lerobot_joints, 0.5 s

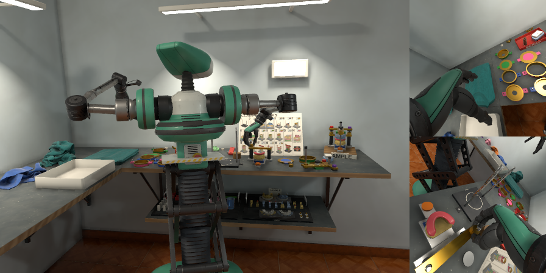R joints 100 91 -107 96 126 -80 -98, 362 -410 108, 0 0 -100, -10 100 0, 16, tips 14 32 123, 24 64 126, 6 62 125, -10 40 60, -21 39 54. L joints 85 94 -50 130 87 -83 37, 398 332 336, -1 1 -100, -100 -1 0, 96, tips 15 12 123, 21 -106 124, 4 -106 125, -13 -107 122, -28 -104 102. Torso joints 264. Base. Camera -1461 141 523, 97 -14 -19, -15 -99 -3
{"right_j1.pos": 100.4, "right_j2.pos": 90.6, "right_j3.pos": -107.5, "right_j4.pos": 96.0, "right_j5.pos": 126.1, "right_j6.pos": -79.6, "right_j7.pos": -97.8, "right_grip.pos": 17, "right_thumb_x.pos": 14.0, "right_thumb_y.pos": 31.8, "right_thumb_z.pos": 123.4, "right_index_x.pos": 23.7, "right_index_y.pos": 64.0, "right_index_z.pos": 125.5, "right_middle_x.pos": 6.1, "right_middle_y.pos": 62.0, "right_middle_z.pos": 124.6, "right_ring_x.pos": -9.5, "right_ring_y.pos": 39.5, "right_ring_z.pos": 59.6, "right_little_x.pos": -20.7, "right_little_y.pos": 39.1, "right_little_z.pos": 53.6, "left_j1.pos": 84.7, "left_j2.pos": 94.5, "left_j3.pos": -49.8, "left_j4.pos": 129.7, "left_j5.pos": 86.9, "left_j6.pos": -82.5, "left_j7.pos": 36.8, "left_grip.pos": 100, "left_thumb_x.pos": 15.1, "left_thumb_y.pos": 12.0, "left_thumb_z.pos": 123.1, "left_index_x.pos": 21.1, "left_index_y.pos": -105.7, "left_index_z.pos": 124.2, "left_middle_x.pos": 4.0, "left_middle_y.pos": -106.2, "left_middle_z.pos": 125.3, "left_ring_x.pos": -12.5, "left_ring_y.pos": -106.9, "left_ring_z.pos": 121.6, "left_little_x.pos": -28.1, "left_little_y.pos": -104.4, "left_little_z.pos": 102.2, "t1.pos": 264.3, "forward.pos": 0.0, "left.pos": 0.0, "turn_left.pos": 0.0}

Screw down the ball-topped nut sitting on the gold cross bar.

{"right_j1.pos": 101.8, "right_j2.pos": 111.8, "right_j3.pos": -108.3, "right_j4.pos": 119.4, "right_j5.pos": 103.2, "right_j6.pos": -47.9, "right_j7.pos": -37.1, "right_grip.pos": 2, "right_thumb_x.pos": 17.0, "right_thumb_y.pos": 49.2, "right_thumb_z.pos": 117.5, "right_index_x.pos": 21.8, "right_index_y.pos": 52.6, "right_index_z.pos": 122.1, "right_middle_x.pos": 5.5, "right_middle_y.pos": 54.2, "right_middle_z.pos": 120.9, "right_ring_x.pos": -10.0, "right_ring_y.pos": 40.8, "right_ring_z.pos": 56.9, "right_little_x.pos": -20.4, "right_little_y.pos": 40.0, "right_little_z.pos": 52.4, "left_j1.pos": 83.7, "left_j2.pos": 94.4, "left_j3.pos": -48.4, "left_j4.pos": 129.6, "left_j5.pos": 87.1, "left_j6.pos": -82.7, "left_j7.pos": 36.7, "left_grip.pos": 100, "left_thumb_x.pos": 15.1, "left_thumb_y.pos": 12.0, "left_thumb_z.pos": 123.1, "left_index_x.pos": 21.1, "left_index_y.pos": -105.7, "left_index_z.pos": 124.2, "left_middle_x.pos": 4.0, "left_middle_y.pos": -106.2, "left_middle_z.pos": 125.3, "left_ring_x.pos": -12.5, "left_ring_y.pos": -106.9, "left_ring_z.pos": 121.6, "left_little_x.pos": -28.1, "left_little_y.pos": -104.4, "left_little_z.pos": 102.2, "t1.pos": 262.8, "forward.pos": -0.1, "left.pos": -0.2, "turn_left.pos": 0.0}
